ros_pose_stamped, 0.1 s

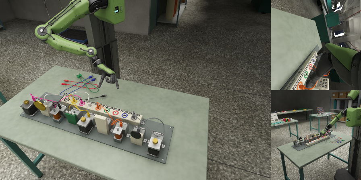R 382 -361 147, 35 -47 -81, 82 57 3, 72, tips 15 -12 123, 15 106 123, 6 44 74, -10 40 66. Base. Camera 1028 -827 796, -51 56 -66, 74 67 -1
pose: {position: {x: 0.3821, y: -0.3608, z: 0.1467}, orientation: {x: 0.445, y: 0.841, z: -0.131, w: 0.279}}
gripper: {position: 0.0721}
thumb: {thumb_x: 0.0152, thumb_y: -0.0124, thumb_z: 0.1229}
index: {index_x: 0.0153, index_y: 0.1056, index_z: 0.1235}
middle: {middle_x: 0.0063, middle_y: 0.0439, middle_z: 0.0745}
ring: {ring_x: -0.0100, ring_y: 0.0401, ring_z: 0.0662}
base: {forward: 0.0000, left: 0.0000, turn_left: 0.000}

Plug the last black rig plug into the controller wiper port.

pose: {position: {x: 0.3807, y: -0.3608, z: 0.1475}, orientation: {x: 0.445, y: 0.841, z: -0.131, w: 0.279}}
gripper: {position: 0.0715}
thumb: {thumb_x: 0.0152, thumb_y: -0.0125, thumb_z: 0.1233}
index: {index_x: 0.0154, index_y: 0.1056, index_z: 0.1235}
middle: {middle_x: 0.0063, middle_y: 0.0440, middle_z: 0.0746}
ring: {ring_x: -0.0100, ring_y: 0.0401, ring_z: 0.0667}
base: {forward: -0.0001, left: 0.0000, turn_left: -0.001}
